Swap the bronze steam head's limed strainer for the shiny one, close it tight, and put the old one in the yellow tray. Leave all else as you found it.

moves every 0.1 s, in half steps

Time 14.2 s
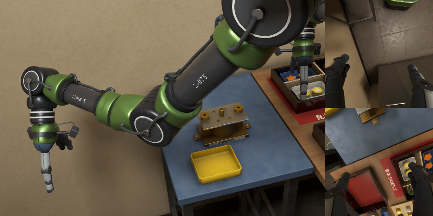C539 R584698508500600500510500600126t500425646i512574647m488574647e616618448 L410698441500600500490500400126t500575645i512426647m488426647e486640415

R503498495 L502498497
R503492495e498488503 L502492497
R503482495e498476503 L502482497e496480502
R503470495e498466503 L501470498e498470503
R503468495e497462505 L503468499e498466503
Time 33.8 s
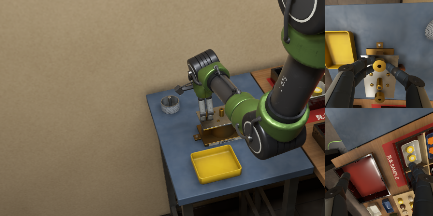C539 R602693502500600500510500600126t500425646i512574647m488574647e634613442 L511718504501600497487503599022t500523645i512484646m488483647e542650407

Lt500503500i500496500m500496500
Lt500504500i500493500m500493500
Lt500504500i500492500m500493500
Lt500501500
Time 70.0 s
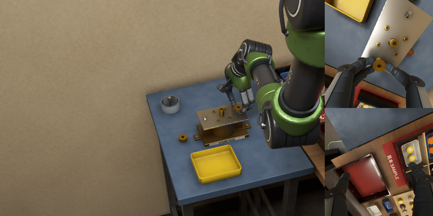C539 R602693502500600500510500600126t500425646i512574647m488574647e634613442 L539718510503600498435503576021t500522645i512483646m488485646e551649412

L499496497501362503500i500512496m500510496
L499496497501362503500t500486496
L500496496499362502500
L500496496499360502500
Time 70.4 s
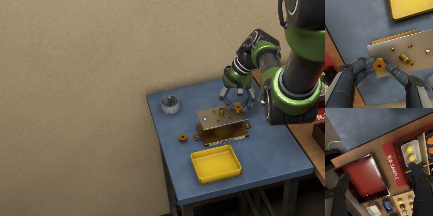C539 R602693502500600500510500600126t500425646i512574647m488574647e634613442 L539718510503600500400503503020t500522645i512484646m488486646e553643424

L501496494499360502500
L501496494499360502500
L503496495498362499500
L504496493498362499500
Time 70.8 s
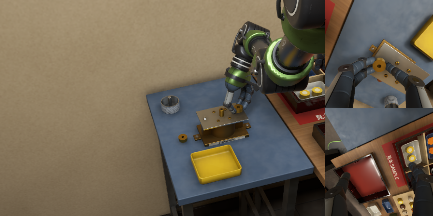C539 R602693502500600500510500600126t500425646i512574647m488574647e634613442 L538718510501600502432503427020t500522645i512484646m488486646e551633439

L504496493500362500500
L506496494500362500500
L506496494500362500500
L506496494501362498500
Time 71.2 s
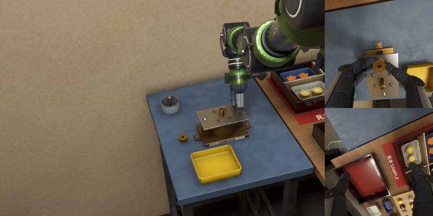C539 R601693502500600500510500600126t500425646i512574647m488574647e634613442 L538718510499600502509503400020t500521645i512484646m488485646e546626447

L506496497501360498500
L506496497501360498500
L507496500501360498500
L507496500503362499500
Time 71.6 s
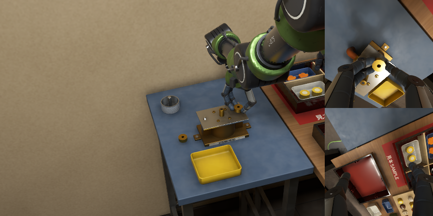C539 R602693502500600500510500600126t500425646i512574647m488574647e634613442 L538718510497600500581503441020t500521645i512483647m488485646e541633439

L506496501503360499500
L506496501504360500500
L504496500504360500500
L503496502504360500500
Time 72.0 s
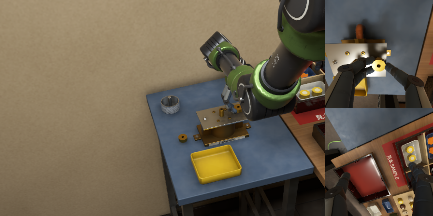C539 R602693502500600500510500600126t500425646i512574647m488574647e634613442 L539718510497600497598504521020t500520645i512483647m488485646e542643424

L503496502504360500500
L503496502504360500500
L502496501506366501500
L502496501505374503500t500489496m500510497
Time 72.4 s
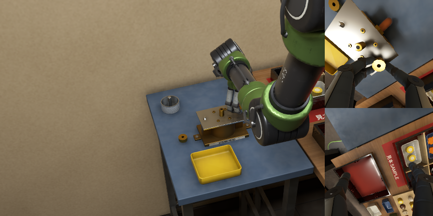C539 R602693502500600500510500600126t500425646i512574647m488574647e634613442 L539718510499600496550504587019t500521645i512483647m488485646e546649412

L502496501505402503500t500495499i500506499m500504499
L502496501505438503500t500500499i500499500m500499500
L502496501505470503500t500501500i500498500m500498500
L502496501503490502500t500502500i500497500m500497500
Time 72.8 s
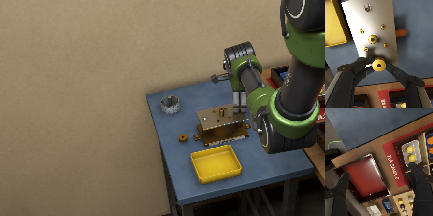C539 R602693502500600500510500600126t500425646i512574647m488574647e634613442 L539718510500600497506503600023t500522645i512481647m488483646e549650409

Lt500503500i500496500m500496500
L500496500t500506501i500493500m500492500
Lt500504500
Lt500501500i500496499
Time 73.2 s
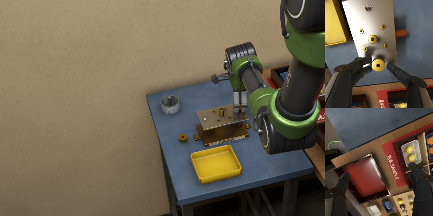C539 R602693502500600500510500600126t500425646i512574647m488574647e634613442 L539718510500600497505503600034t500527645i512475647m488477646e549650408

hold
hold
L499496497
hold
hold
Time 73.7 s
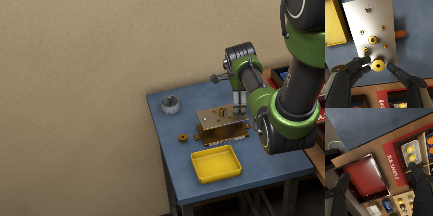C539 R602693502500600500510500600126t500425646i512574647m488574647e634613442 L538717510500600498505502600035t500526645i512474646m488475646e549650408

L501498498i500501500
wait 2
L502498497500540500500
L502496497500582500500
L501496498500616500500
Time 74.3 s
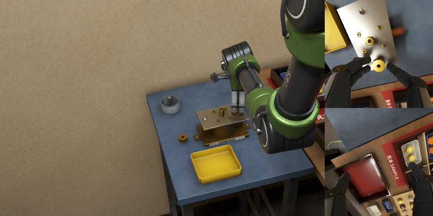C539 R602693502500600500510500600126t500425646i512574647m488574647e634613442 L538717510499600497525503597034t500526645i512475646m488475646e548650409

L503494499500630500500
L503494499501638498500
L503496499501640498500
L503496499501640498500
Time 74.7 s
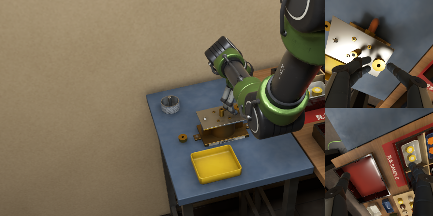C539 R602693502500600500510500600126t500425646i512574647m488574647e634613442 L538717510497600498588503548034t500526645i512475646m488475646e544646419

L503496499500640500500
L504496498498640499500
L502498497498640499500
L502498497498640499500
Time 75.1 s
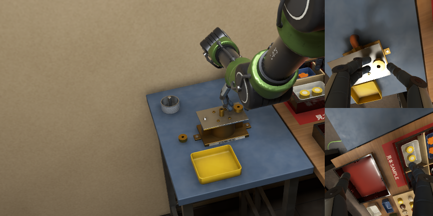C539 R602693502500600500510500600126t500425646i512574647m488574647e634613442 L538717510497600501594503466034t500526645i512475646m488475646e541637434

L500498496498640499500
L503498495498640499500
L503498495500640500500
L503496495499640502500
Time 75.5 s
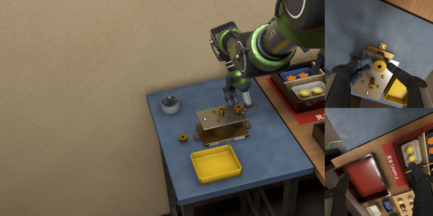C539 R602693502500600500510500600126t500425646i512574647m488574647e634613442 L538718510499600503536503407034t500526645i512475646m488475646e543627446

L503494495499640502500
L501492494499640502500
L501494494499640502500
L500494496499640502500
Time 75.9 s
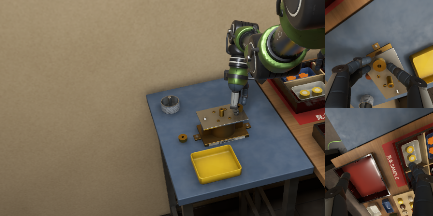C539 R602693502500600500510500600126t500425646i512574647m488574647e634613442 L538717510502600503453503412034t500526645i512475646m488475646e550630443

L500494496499640502500
L502496497499640502500
L502498497499640502500
L502498497502640501500
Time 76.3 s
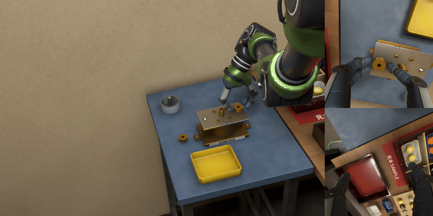C539 R602693502500600500510500600126t500425646i512574647m488574647e634613442 L538717510503600500403503477034t500526645i512475646m488475646e553640430

L499498497502638501500m500501500
L500498496502638501500t500496500i500504500m500505500
L501500498502640501500
L501500498502636501500m500505500
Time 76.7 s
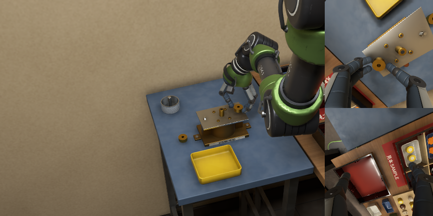C539 R602693502500600500510500600126t500425646i512574647m488574647e634613442 L538717510502600498419503558029t500524645i512477646m488478646e552648415

L503500499502630501500t500496500i500504500m500505500
L500498500502604501500t500501500m500505500
L500498500503564499500i500504500m500505500
L501498498503508499500i500499500m500505500
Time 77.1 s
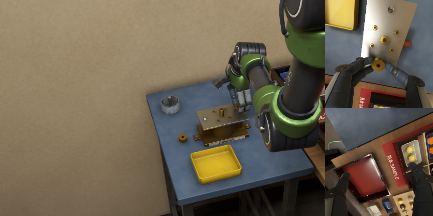C539 R602693502500600500510500600126t500425646i512574647m488574647e634613442 L538717511500600497471503596025t500523645i512480646m488482647e550650409

L500500496500450500500t500495499i500503499m500504499
L500500496500406500500t500489497i500507498m500507497
L499498497500380500500t500484495i500511497m500511496
L499498497501368503500t500488497i500508498m500508497
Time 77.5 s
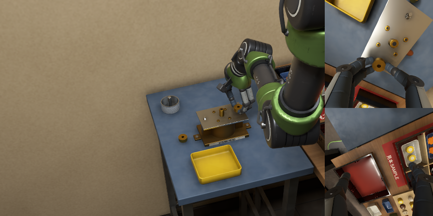C539 R602693502500600500510500600126t500425646i512574647m488574647e634613442 L538718510503600498434503575020t500520644i512482646m488484646e551649412

L499496497501362503500t500491497i500506498m500506497
L501496498501360503500
L502496497500360500500
L502496497500362500500m500507498
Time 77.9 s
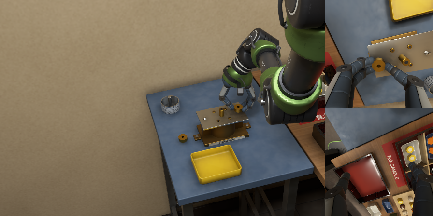C539 R602693502500600500510500600126t500425646i512574647m488574647e634613442 L538718510503600500400503500020t500520644i512482646m488484646e553643425

L502496497499362502500t500490497i500507498m500508498
L502496497499362502500t500488496i500508497m500509497
L502496497498360499500t500487495i500509497
L502496497500360500500
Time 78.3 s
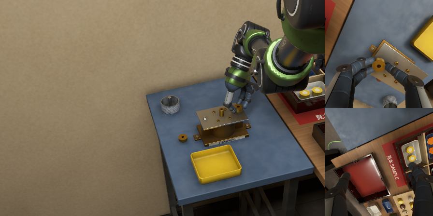C539 R602693502500600500510500600126t500425646i512574647m488574647e634613442 L538718510501600502433503426020t500520644i512482645m488485646e551633439

L502496497498362499500
L504496498500362500500
L504496498501362498500
L504496498501360498500
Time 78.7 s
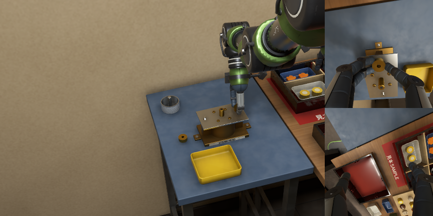C539 R602693502500600500510500600126t500425646i512574647m488574647e634613442 L538718510499600502511502401019t500520644i512482645m488485646e545626447

L505496499501360498500
L504496500501360498500
L504496500503360499500
L504496500503360499500
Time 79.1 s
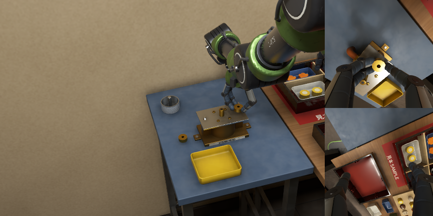C539 R602693502500600500510500600126t500425646i512574647m488574647e634613442 L538718510497600501582503443019t500520644i512482645m488485646e541633439

L504496500503360499500
L503496502503362499500
L502496501503362499500
L502496501503362499500
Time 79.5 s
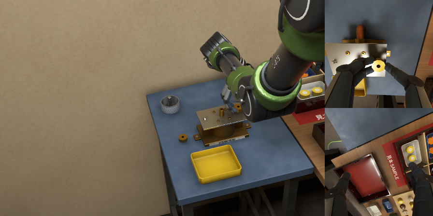C539 R602693502500600500510500600126t500425646i512574647m488574647e634613442 L539717510497600498597503523019t500520644i512482646m488484646e542643424

L502496501503360499500
L502496501502362501500
L500496500502368501500t500491497i500508497m500508497
L500496500503376502500t500494498i500505498m500505498
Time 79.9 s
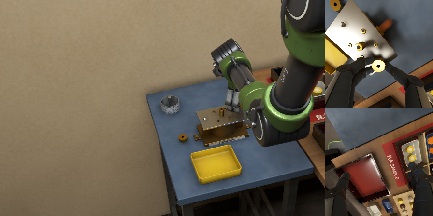C539 R602693502500600500510500600126t500425646i512574647m488574647e634613442 L539717510499600496548504588019t500520644i512482646m488484646e546649412

L500496500504406500500t500497499i500502499m500502499
L502496501504442500500t500501500i500499500m500499500
L500496500503474499500t500502500i500499500m500499500
Lt500503500i500498500m500498500
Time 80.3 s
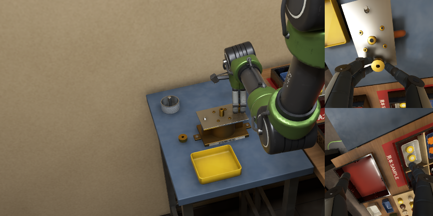C539 R602693502500600500510500600126t500425646i512574647m488574647e634613442 L538717511500600498506502600023t500521644i512479646m488481647e549650408

Lt500504500i500497500m500498500
L504498498t500502500m500498499
hold
L502498497500502500500t500499500
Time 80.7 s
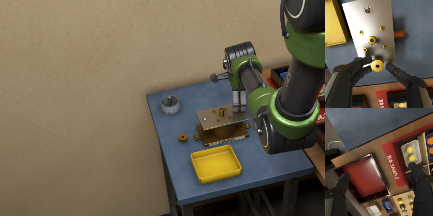C539 R602693502500600500510500600126t500425646i512574647m488574647e634613442 L538717511500600498505502600029t500524644i512477646m488479646e549650408

L503498495499532502500
L503498495497572501500t500501500i500499500m500497500
L503498495498608499500t500502501m500496501
L502498497498628499500t500503501i500498500
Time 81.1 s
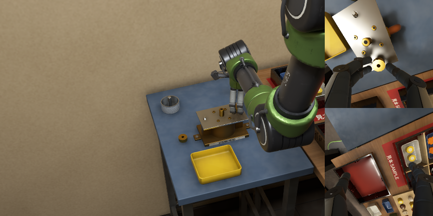C539 R602693502500600500510500600126t500425646i512574647m488574647e634613442 L539717510498600497539504592030t500524644i512476646m488477646e547649411

L503496499501638498500
L503496499501640498500
L503496499501640498500
L501496498501640498500
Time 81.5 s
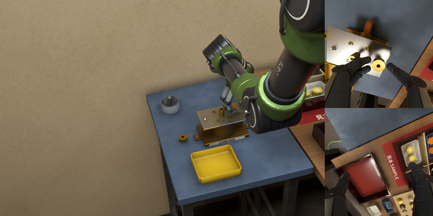C539 R602693502500600500510500600126t500425646i512574647m488574647e634613442 L539717510497600499594504533034t500526645i512475646m488475647e543644422

L501496498501640498500
L502496497498640499500
L503498495498640499500
L502498497498640499500
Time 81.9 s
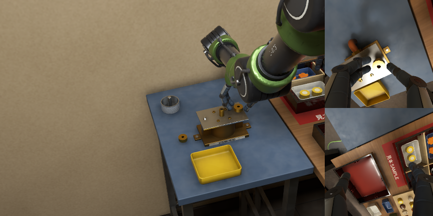C539 R602693502500600500510500600126t500425646i512574647m488574647e634613442 L538717510497600502587503450034t500526645i512475646m488475647e541635436

L502496497498640499500
L502494497499640502500
L503494495499640502500
L503496495499640502500
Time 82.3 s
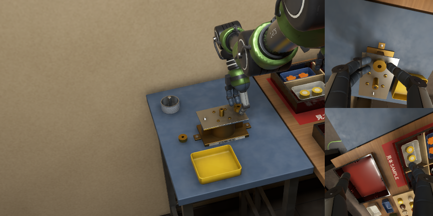C539 R602693502500600500510500600126t500425646i512574647m488574647e634613442 L538717510499600503519503402034t500526645i512475646m488475647e545627446

L503496495497640501500
L501496494499640502500
L500494496499640502500
L501496494499640502500
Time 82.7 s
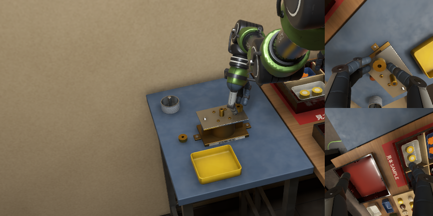C539 R602693502500600500510500600126t500425646i512574647m488574647e634613442 L538717510502600502439503421034t500526645i512475646m488475647e551632441

L502496497499640502500
L502498497500640500500
L502498497500640500500
L500498496502638501500
